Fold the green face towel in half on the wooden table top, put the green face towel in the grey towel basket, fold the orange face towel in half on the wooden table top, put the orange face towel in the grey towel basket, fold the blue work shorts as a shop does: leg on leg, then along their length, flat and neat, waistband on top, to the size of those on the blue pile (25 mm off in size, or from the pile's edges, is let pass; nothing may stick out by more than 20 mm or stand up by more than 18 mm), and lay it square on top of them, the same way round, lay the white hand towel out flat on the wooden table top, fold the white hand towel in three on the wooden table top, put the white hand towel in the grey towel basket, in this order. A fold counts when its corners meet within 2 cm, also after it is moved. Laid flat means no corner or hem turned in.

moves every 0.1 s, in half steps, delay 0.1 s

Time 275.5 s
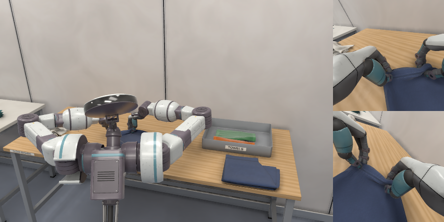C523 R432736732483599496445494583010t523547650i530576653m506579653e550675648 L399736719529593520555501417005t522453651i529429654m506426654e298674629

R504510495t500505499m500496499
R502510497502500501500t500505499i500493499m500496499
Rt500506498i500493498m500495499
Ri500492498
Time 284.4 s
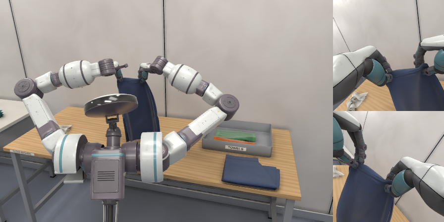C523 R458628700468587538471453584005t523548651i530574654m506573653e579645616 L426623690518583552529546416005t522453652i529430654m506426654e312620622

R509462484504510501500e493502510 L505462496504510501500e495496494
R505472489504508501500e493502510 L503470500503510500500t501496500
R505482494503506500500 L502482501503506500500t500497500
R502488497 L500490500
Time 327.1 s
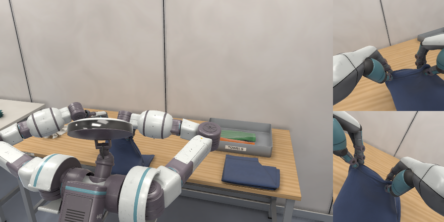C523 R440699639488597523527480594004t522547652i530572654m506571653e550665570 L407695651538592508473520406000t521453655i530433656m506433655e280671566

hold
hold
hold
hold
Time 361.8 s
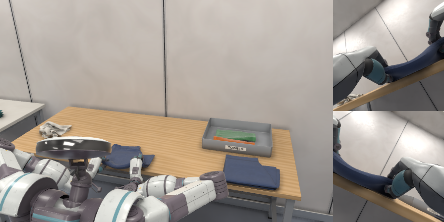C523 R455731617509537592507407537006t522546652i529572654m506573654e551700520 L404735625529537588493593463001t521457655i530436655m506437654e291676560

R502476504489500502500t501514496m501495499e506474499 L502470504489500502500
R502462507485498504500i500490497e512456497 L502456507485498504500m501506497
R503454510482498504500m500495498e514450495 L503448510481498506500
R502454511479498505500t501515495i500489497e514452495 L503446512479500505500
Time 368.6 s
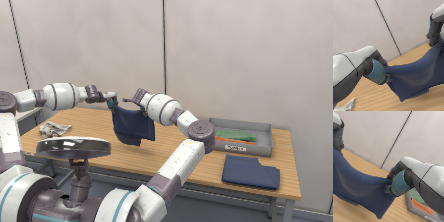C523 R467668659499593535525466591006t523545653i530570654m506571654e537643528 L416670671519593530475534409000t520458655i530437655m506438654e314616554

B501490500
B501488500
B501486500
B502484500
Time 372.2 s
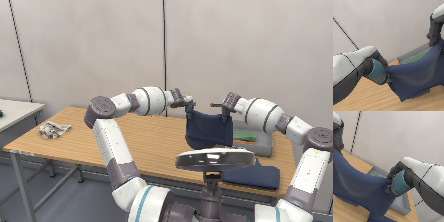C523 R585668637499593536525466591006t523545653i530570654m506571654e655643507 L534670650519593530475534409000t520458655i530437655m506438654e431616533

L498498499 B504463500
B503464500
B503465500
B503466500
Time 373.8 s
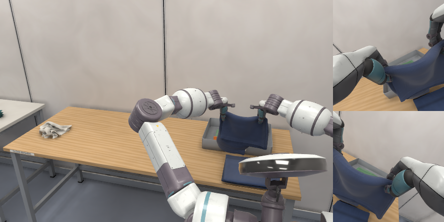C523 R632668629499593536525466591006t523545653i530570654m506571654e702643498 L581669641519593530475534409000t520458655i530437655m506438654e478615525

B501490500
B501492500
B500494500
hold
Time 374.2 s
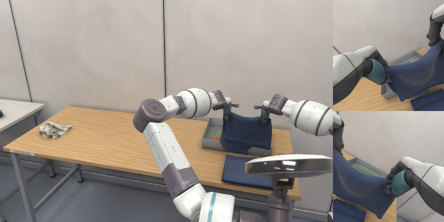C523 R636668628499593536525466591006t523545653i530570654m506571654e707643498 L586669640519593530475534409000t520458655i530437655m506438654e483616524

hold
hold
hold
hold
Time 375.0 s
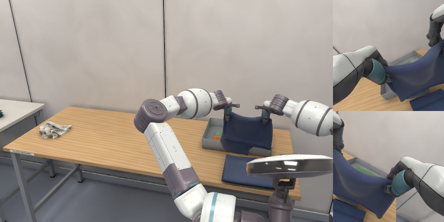C523 R637668628499593536525466591006t523545653i530570654m506571654e707643497 L586670640519593530475534409000t520458655i530437655m506438654e483616523

hold
hold
hold
hold
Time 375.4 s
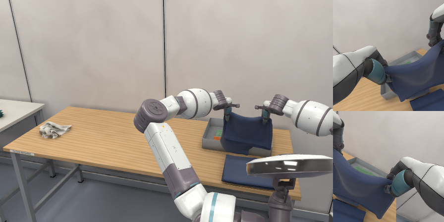C523 R637668628499593536525466591006t523545653i530570654m506571654e707643497 L586670640519593530475534409000t520458655i530437655m506438654e483616523

R504500501501498498500 L504500501502502501500
R510500503501494498500 L509500501502506501500
R519502504502492497500 L515502503503508502500e503510510
R524502505502490494500 L518502506505510504500e501518513
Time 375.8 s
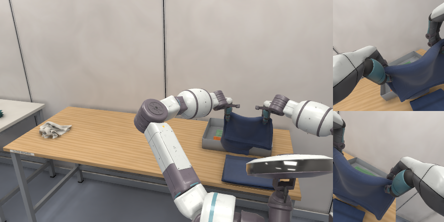C523 R638668628499593536523465591006t523545653i530570654m506571654e708643497 L587670640519593531473535410000t520458655i530437655m506438654e484616524

R524504505502488494500 L521502505505512504500e501522516
R526502504504488495500 L520502507505512504500e501524516
R525502506504488495500 L521500505506512502500
R524502505502488497500 L522504504506512502500
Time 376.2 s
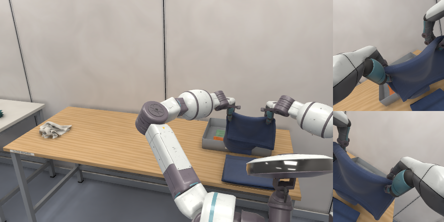C523 R643669630500593538514463592006t523545653i530570654m506571654e712645495 L591670642519593532466537414000t520458655i530437655m506438654e484620527

R522502504502490497500 L519500504506510502500
R520500503502492497500 L515502503503508502500
R515500503501494496500 L510502503503506502500
R510500503500496497500 L506502502502506501500
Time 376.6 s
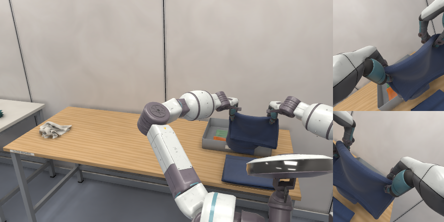C523 R648670631500592539506461592006t523545653i530570654m506571654e715647493 L595671643520592534459539418000t520458655i530437655m506438654e486621529

R504502501501496498500 L504500501
hold
R501500498500500500500
hold
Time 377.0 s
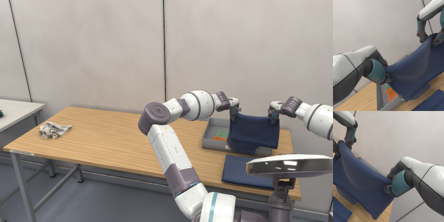C523 R649670631500592540503460592006t523545653i530570654m506571654e716647492 L596671643520592534456540419000t521458655i530437655m506438654e487621529

L498498499
hold
L498498499
L498496499
hold
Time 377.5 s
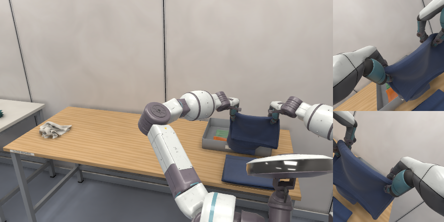C523 R649670631500592540504460592006t523545653i530570654m506571654e716647492 L596671643520592534456540419000t521458655i530437655m506438654e487621529

hold
hold
R500498500
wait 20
R500506500 L500506500
R500514500 L498514499
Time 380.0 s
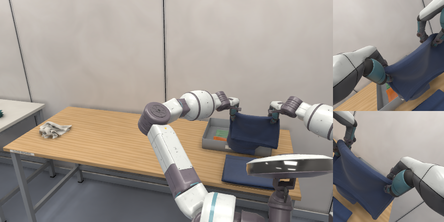C523 R649670631500592540504460592006t523545653i530570654m506571654e716647492 L596671643520592534456540419000t521458655i530437655m506438654e487621529

R500522497 L498522499
R500526497e505504496 L498526499
R500528497 L500530497
R500528497 L500530497
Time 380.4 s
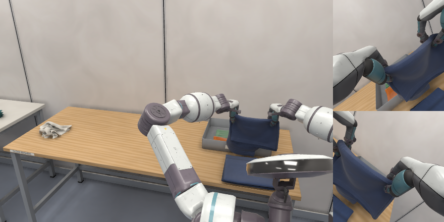C523 R649674631500592540504460592006t523545653i530570654m506571654e716649492 L596675643520592534456540419000t521458655i530437655m506438654e486623530

R500530497 L500530497
R500532497 L500530497503500500500
R498532493501500498500 L499530494
R496530492503500500500 L498528493
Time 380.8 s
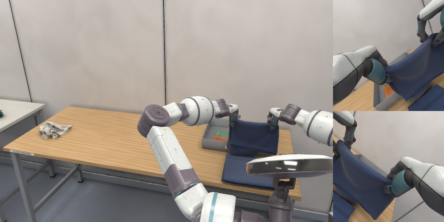C523 R649680630500592540504460592006t523545653i530570654m506571654e717652492 L596682643520592535456540419000t521458655i530437655m506438654e485625531

R499528492503500500500 L497528490
R500530490e509512494 L497530490503500500500e494508501
R498530489501500498500e509508494 L497530490e483524503
R497528490503500500500e509512494 L495528489503500500500e488520503
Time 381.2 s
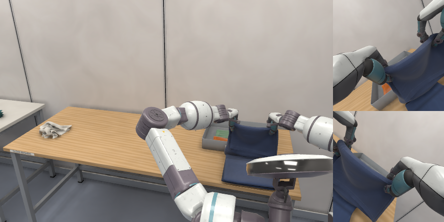C523 R648687629501591541504459591006t523545653i530570654m506571654e719656491 L596688641520591536457541420000t521458655i530437655m506438654e484628531

R495526489 L494530488e482530504
R497528488503500500500 L497528488501500498500e482530504
R497528488 L497530488501500498500e482530504
R495532486503500500500 L497528488504500498500e484522501
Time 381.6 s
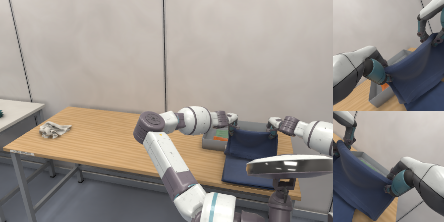C523 R648693627501590543504457590006t523545653i530570654m506571654e721658490 L595694639521590537457543421000t521458655i530437655m506438654e480634532

R496532485 L495532486e483524500
R497534483503500500500 L495532484503500500500
R497528483 L495530484503498500500
R494528481503500500500 L496528482
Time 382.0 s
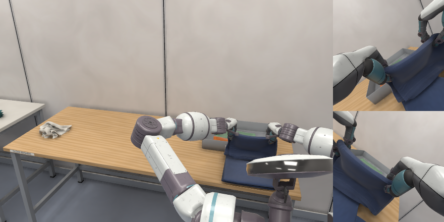C523 R647699624501589545504455589006t523545653i530570654m506571654e723663489 L594700636521589539457545421000t521458655i530437655m506438654e477639532

R494522481503502500500 L494526481501500498500
R493522480503502500500 L494522481502500497500
R494514478 L493516480504500498500
R494510478503500500500e510506490 L494512478
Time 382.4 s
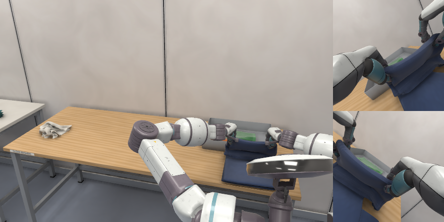C523 R646705620502588547504453588006t523545653i530570654m506571654e725667488 L593705632522588541459547422000t521458655i530437655m506438654e473644532

R495506476504500498500e510504490 L493504475503498500500
R493506472504502498500e510506490 L493504472504498498500
R492504470503502500500e511506488 L491504471504498498500
R490502470503502500500e511506488 L490504470504500498500
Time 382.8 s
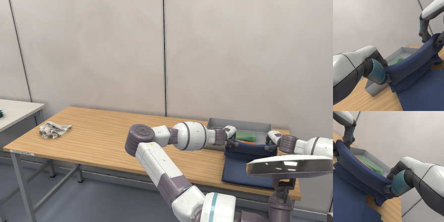C523 R645706615503587549505451587006t523545653i530570654m506571654e727668486 L592707627522587544460549423000t521458655i530437655m506438654e469648530

R491504471503500500500e511506488 L492504470
R492502474503500500500e506500492 L492502474501500498500
R495500479 L494500481501498498500
R496500485 L496500485
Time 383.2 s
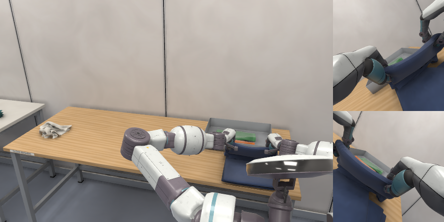C523 R643707609503586551505449586006t523545653i530570654m506571654e729669483 L590708621523586546461551424000t521458655i530437655m506438654e465650528

R498502493500500500500
hold
R500500500 L500500500
hold
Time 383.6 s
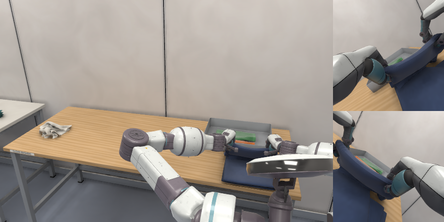C523 R642707607503586552505448585006t523545653i530570654m506571654e729669483 L590708620523586546461552424000t521458655i530437655m506438654e464651527

hold
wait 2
L502500501
hold
hold
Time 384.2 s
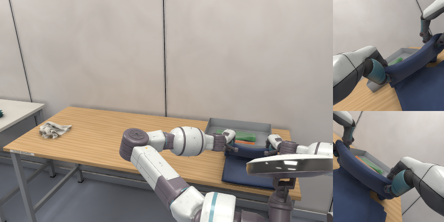C523 R642707607503586552505448585006t523545653i530570654m506571654e730669483 L590708620523586546461552424000t521458655i530437655m506438654e464650527

hold
R498498496503500500500 L498498493503500500500
R495496489 L495496489
R494494481503500500500 L494494481503500500500
R495492476 L494492478503502500500
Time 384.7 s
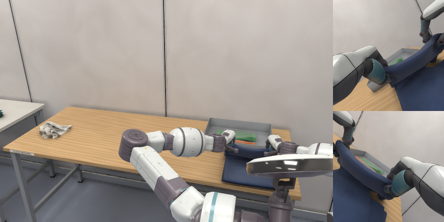C523 R642707606503585553505447585006t523545653i530570654m506571654e730670482 L589708618523585547462553424000t521458655i530437655m506438654e463651527

R494494474504500498500 L493494475504502498500
R492496474504500498500e505496494 L493496475504500498500
R492500477 L492500474
R492500477503502500500 L492502474503500500500
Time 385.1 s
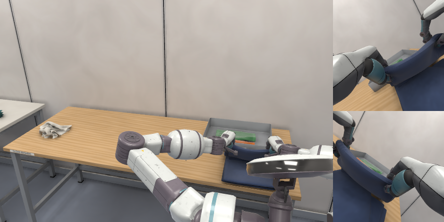C523 R640705601504583555505445583006t523545653i530571654m506571654e731670480 L588706613524583550462555426000t521458655i530437655m506438654e460652524

R493500475 L493502475503498500500
R494502474503502500500 L493502475502498497500
R495502476503500500500 L494502478
R493506480503500500500 L493506480501500498500
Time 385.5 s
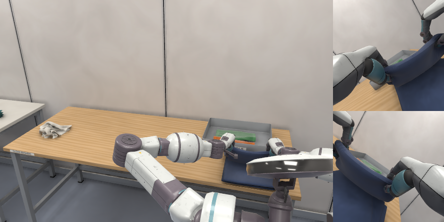C523 R639706596505582557506443582006t523545653i530571654m506571654e732671479 L587707608525582551463557427000t521458655i530437655m506438654e457654522

R495504486e502500497 L493504485
R497504490e501498498 L495504489502500501500
R499500494e501498498
L500502497500500500500
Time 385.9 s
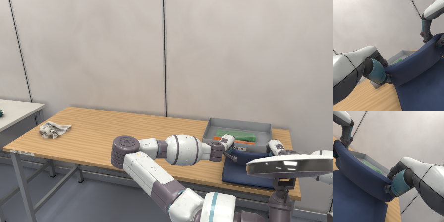C523 R638706593505582557505442582006t523545653i530571654m506571654e733672478 L586708605525582552463558427000t521458655i530437655m506438654e455656521

hold
hold
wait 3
R500500500502502501500
R499502494 L500502497501500498500
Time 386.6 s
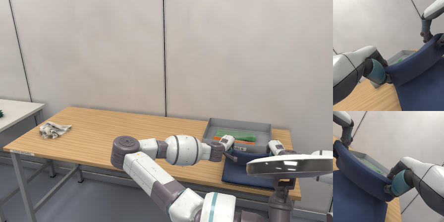C523 R638706593505582557506442582006t523545653i530571654m506571654e733672478 L586708605525582552464558427000t521458655i530437655m506438654e454656521

R497506490503502500500 L500506493
R498510486506502499500 L497510488504500498500
R496514482506502499500 L496512485505500496500
R496518482506504499500e499512502 L496516485505500496500
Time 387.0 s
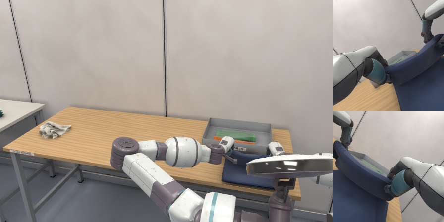C523 R638708591506580560507440580006t523545653i530571654m506571654e733674478 L585709604526580554464560428000t520458655i530437655m506438654e454657521

R494518481506504499500e499510502 L496518485505500496500
R494518481506504499500 L496518485505500496500
R496518482504504501500 L496518485505500496500
R496518482504504501500 L496516485504500498500
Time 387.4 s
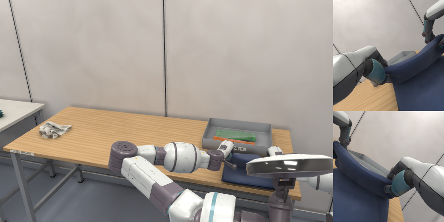C523 R637712587508578563509437577006t523545653i530571654m506571654e733677478 L585713600528577557466563430000t520458655i530437655m506438654e452661520

R496518482506504499500 L496518485504500498500
R496518482506504499500 L496518485505500496500
R493518482507504500500 L496520485505498496500
R495518484e495518504 L495520486505498496500
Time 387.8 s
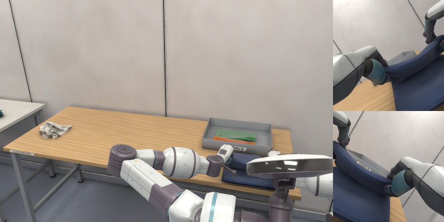C523 R636715583509575565511434574006t523545653i530571654m506571654e733681479 L584717598529575559468566432000t520458655i530437655m506438654e451665519

R496518485504504501500e498512503 L498518486
R496520485504504501500e498514503 L495520486502500497500
R495520484506502499500e499518502 L496520485504498495500
R496522485506502499500e500520500 L495522486
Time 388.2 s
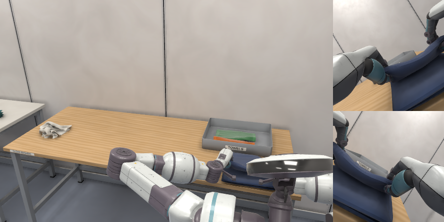C523 R635719580510573568514432572006t523545653i530571654m506571654e732685479 L583721595531573562470569434000t520458655i530437655m506438654e450669519

R496520485504502501500e496518502 L497520488504498498500
R495520486504504501500e498520503 L498520486504500498500
R495522486504502501500e496520502 L496522485505500496500
R497520488504502501500 L497518488
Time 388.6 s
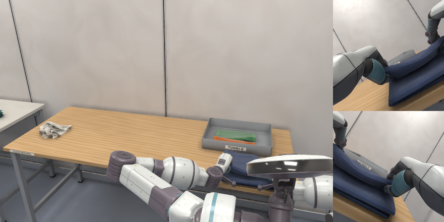C523 R634724578511570570515429569006t523545653i530571654m506571654e732689479 L583725592531570564472571436000t520458655i530437655m506438654e449672519

R498516489504502501500 L497518490502498497500
R496512492503502500500 L499512492
R496510495 L498512493
R500504497 L498506496500500500500
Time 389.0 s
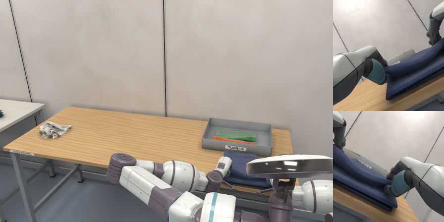C523 R634727576512569572516427567006t523545653i530571654m506572654e731692480 L582728590532568566474573437000t520458655i530437655m506438654e449675519

hold
hold
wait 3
R498500499503502500500 L500502500500500500500
R498498496 L500502497
